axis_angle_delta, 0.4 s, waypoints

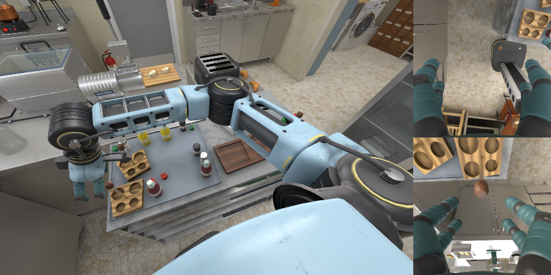R 412 153 200, 7 34 -94, -98 21 0, 62, tips 19 -39 131, 19 39 131, -19 39 131, -19 -39 131. L 357 361 356, 0 0 -100, 0 -100 0, 112, tips 19 66 131, 19 -66 131, -19 -66 131, -19 66 131. Base. Head -30 52. Camera 118 -35 614, 53 -31 -79, -50 -87 0

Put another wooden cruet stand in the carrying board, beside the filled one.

right position: -0.1 -0.2 0.0; rotation: -0.57 0.16 -0.80 0.7; gripper: 6.2; thumb: 0.0 0.0 0.0; index: 0.0 0.0 0.0; middle: 0.0 0.0 0.0; ring: 0.0 0.0 0.0
left position: 0.0 -0.1 0.0; rotation: 0.58 -0.80 0.17 0.1
base: 0.0 0.0 0.0
head: 0.8 -0.4
